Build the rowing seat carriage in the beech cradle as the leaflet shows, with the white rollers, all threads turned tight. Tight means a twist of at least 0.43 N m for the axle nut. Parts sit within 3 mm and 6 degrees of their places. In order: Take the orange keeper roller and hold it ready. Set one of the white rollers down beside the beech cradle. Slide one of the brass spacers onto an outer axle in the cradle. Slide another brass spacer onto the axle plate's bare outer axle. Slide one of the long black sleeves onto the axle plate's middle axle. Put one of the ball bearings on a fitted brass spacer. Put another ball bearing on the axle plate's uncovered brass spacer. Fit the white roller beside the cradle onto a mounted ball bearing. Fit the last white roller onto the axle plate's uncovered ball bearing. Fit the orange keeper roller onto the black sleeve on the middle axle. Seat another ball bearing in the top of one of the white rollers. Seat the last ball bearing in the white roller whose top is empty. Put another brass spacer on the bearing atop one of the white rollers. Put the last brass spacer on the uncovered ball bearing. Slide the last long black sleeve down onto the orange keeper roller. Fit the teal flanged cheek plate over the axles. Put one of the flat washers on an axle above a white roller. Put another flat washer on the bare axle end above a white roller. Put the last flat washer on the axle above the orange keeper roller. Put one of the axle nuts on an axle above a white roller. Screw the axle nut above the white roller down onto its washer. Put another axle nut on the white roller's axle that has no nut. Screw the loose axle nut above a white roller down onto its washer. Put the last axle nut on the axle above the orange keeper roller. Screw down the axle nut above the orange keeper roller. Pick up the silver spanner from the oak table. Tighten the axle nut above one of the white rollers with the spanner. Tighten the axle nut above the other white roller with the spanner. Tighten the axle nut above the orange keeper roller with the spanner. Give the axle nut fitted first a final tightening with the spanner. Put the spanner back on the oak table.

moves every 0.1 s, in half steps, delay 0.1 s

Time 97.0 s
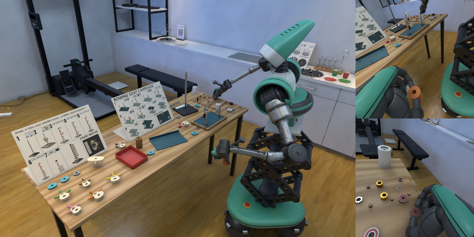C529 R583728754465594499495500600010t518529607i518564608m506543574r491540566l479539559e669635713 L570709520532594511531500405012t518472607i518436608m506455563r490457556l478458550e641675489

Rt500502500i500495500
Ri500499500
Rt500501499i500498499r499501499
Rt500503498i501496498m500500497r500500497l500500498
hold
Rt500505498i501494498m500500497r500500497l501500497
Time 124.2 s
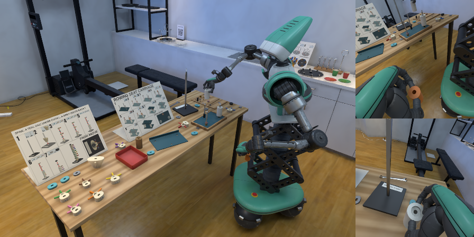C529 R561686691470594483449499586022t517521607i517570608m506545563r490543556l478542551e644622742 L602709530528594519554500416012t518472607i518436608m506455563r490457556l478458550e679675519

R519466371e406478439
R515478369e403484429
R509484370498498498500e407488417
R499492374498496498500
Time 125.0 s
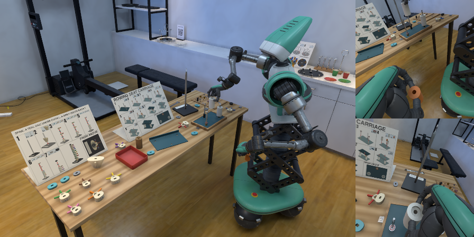C529 R563680642471594482447500585022t517521607i517570608m506545563r490543556l478542551e608618710 L602709530529594519554500416012t518472607i518436608m506455563r490457556l478458550e679675519

hold
R500500500
hold
R498500500
R486498495
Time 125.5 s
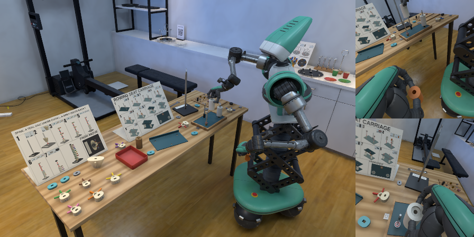C529 R562681640471594481446500584022t517521607i517570608m506545563r490543556l478542551e607619708 L602709530528594519554500416012t518472607i518436608m506455563r490457556l478458550e679675519

R472498491
R466500487
R468502487
R478506491
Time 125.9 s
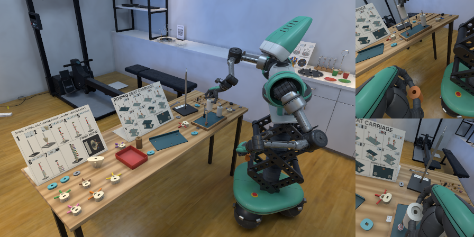C529 R557681638472594481446500584022t517521607i517570608m506545563r490543556l478542551e606619705 L602709530528594519555500416012t518472607i518436608m506455563r490457556l478458550e679675519

R490512496
R498514500
R500512500
R500512500
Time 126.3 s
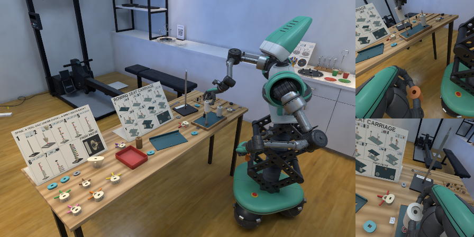C529 R555683637472594481446500584022t517521607i517570608m506545563r490543556l478542551e605620704 L602709530528594519555500416012t518472607i518436608m506455563r490457556l478458550e679675519

R502512500
hold
hold
hold
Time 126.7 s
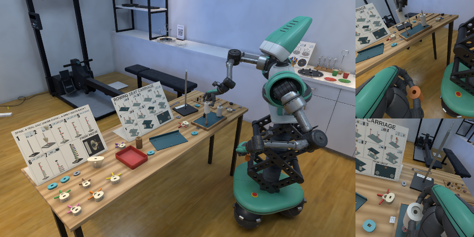C529 R555685637471594481446500584022t517521607i517570608m506545563r490543556l478542551e605621704 L602709530528594519555500416012t518472607i518436608m506455563r490457556l478458550e679675519

hold
hold
R500498502
Rt500509496i502490497
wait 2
R500512500
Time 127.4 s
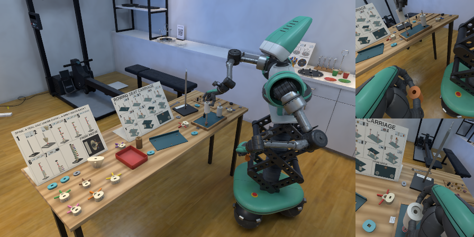C529 R555685637471594481446500584021t516521607i517571608m506545563r490543556l478542551e605621704 L602709530528594519555500416012t518472607i518436608m506455563r490457556l478458550e679675519

R502528500
R502552500
R500568500
R500576502
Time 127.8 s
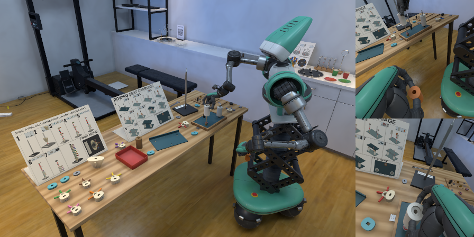C529 R555695637472594481446500584021t516521607i517571608m506545563r490543556l478542551e604626703 L602709530528594519555500416012t518472607i518436608m506455563r490457556l478458550e679675519

R500574502
R498560502
R498542502t501507498i501492497
R498520502t500502499i500497499 Lt499493496
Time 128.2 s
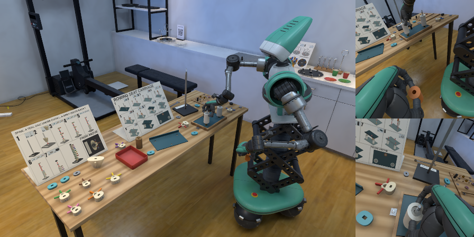C529 R555707637471594481446500584021t516521606i517571608m506545563r490543556l478542551e604632701 L602709530528594519555500416012t518472607i518436608m506455563r490457556l478458550e679675519

Rt500499500i500501500
hold
Rt499498500i500502500
Rt499497500i500503500
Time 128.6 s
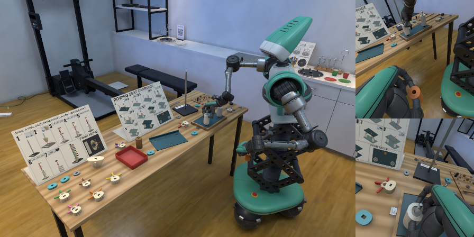C529 R555708637471594481446500584024t516520607i517572608m506545563r490543556l478542551e604632701 L602709530528594519555500416012t517472607i518436608m506455563r490457556l478458550e679675519

Rt497494502i499507500m500500502r500499501l500499501
Rt498492505i498508503m500499506r500497503l500500503
Rt500494504i498506502r500498506l500499503
Rt501498501m500500506l501498506
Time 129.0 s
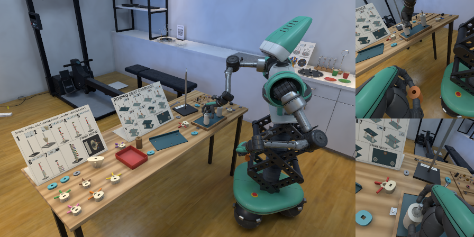C529 R555708638471594481446500584034t513513610i516579610m506544566r490541558l478541553e604632701 L602709530528594519555500416012t517472607i518436608m506455563r490457556l478458550e679675519

Rt502501499m500500506r500500503
Rm500500505r500500502l500500503
Rr500500502l500500502
Rm500500503r500500502
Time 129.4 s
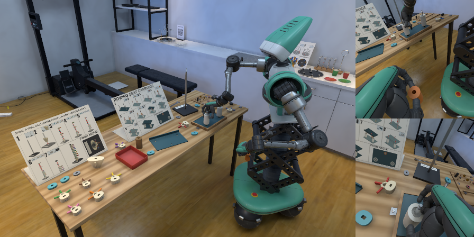C529 R555708637471594481446500584034t516513610i515581610m506543572r490540563l478540558e604632701 L602709530528594519555500416012t517472607i518436608m506455563r490457556l478458550e679675519

Rm500500503r500500502
Rm500500503r500500502l501500501
Rm500501503r500500502
R500500500 L498498504
R502486502m499501503 L489492524
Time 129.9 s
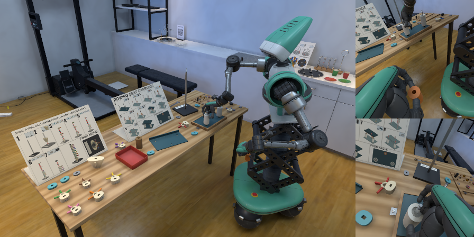C529 R555708637471594482446500584034t516513610i515581610m507543575r490540566l479539560e604632701 L602709531528594519555500416012t517472607i518436608m506455563r490457556l478458550e679675519

R504468506 L478486553500498500500
R515452515500498500500m500500499 L467478581
R521444533500494500500 L460472602500498500500
R508440562500478500500 L456468614500498500500
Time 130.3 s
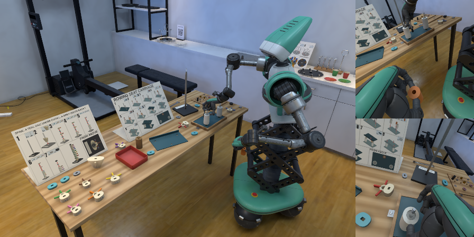C529 R558699641472594481444500583034t516513610i515581610m506544575r490540566l479539560e606627706 L596705545529594519555500417012t517472607i518436608m506455563r490457556l478458550e674677519

R489442588500466500500m500500499 L454466618500496500500
R480448609500462500500 L452466620
R480456619500470500500 L452466618500496502500
R490472624i500499500 L452464616502496502500
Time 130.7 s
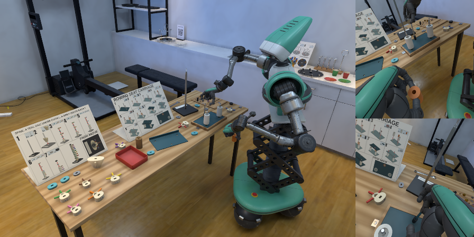C529 R555689661477594475427500568035t516513610i515581610m506544574r490540566l479539560e622619728 L586699570529594519557499418012t517472607i518436608m506455563r490457556l478458550e660679516

R501488626500504500500 L452460616502496502500
R509502626500518500500 L450458616502496502500e386510510
R511508628502526500500e576506541 L450456614500494502500e381510528
R513506628502526500500e575506535 L450456614e380510546
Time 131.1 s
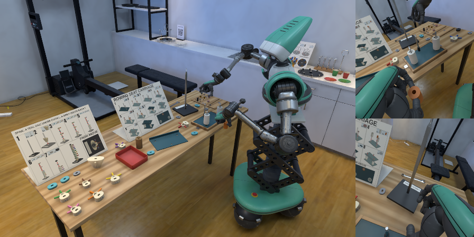C529 R556688687475594477433500574034t516513610i515580610m506544574r490540566l479539560e640620740 L577691593528594519559499419012t517472607i518436608m506455563r490457556l478458550e637681518

R513500628500522500500e577508531 L450454614502496502500e382508562
R515500628500520500500e577512527 L450460616e389510578
R515498628500520500500 L450466618e399506592
R512494622502518500500 L448476620
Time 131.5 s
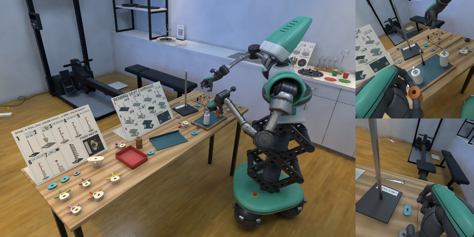C529 R558688713472594481444501583034t516513610i515580610m506544574r490540566l479539560e656622746 L566683616528594520560499420012t517472607i518436608m506455563r490457556l478458550e613682533

R512494616502516500500 L448486622
R511496594500514500500 L450498622500504502500
R508498568500510500500 L450506622500506502500
R503498534 L452512618502508502500
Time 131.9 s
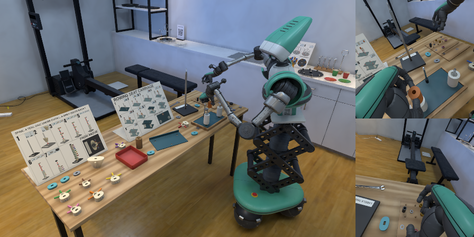C529 R560688731470594483452501588034t516513610i515580610m506544574r490540566l479539560e664624747 L557682638528594519558499419012t517472607i518436608m506455563r490457556l478458550e602680548

R500498512 L454516612502506502500
L463516589502506502500e470472569
L474512565500504502500e473470541
L487506534e483480517
